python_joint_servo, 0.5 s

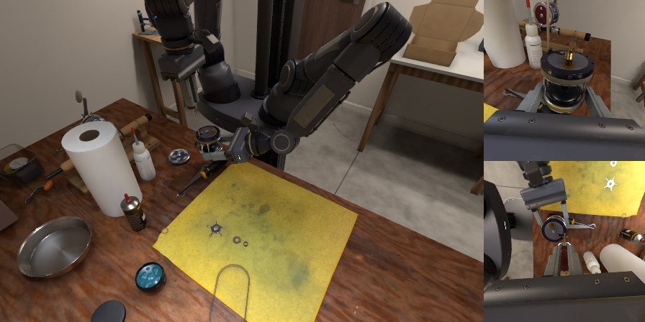R joints -64 47 -47 63 19 89 105, 448 80 248, -3 8 -100, 99 17 -1, 11. L joints 42 34 27 125 65 41 27, 412 99 73, 30 -89 -34, -95 -32 0, 69. Torso joints 529. Base. Camera 863 514 594, -60 -41 -69, -56 83 0
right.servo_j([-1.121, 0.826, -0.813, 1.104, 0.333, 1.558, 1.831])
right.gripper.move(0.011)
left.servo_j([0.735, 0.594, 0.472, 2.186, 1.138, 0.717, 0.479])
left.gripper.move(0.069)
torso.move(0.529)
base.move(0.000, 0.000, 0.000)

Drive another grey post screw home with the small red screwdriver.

right.servo_j([-1.004, 0.742, -0.527, 1.125, 0.131, 1.521, 0.770])
right.gripper.move(0.000)
left.servo_j([0.737, 0.594, 0.472, 2.186, 1.138, 0.720, 0.478])
left.gripper.move(0.059)
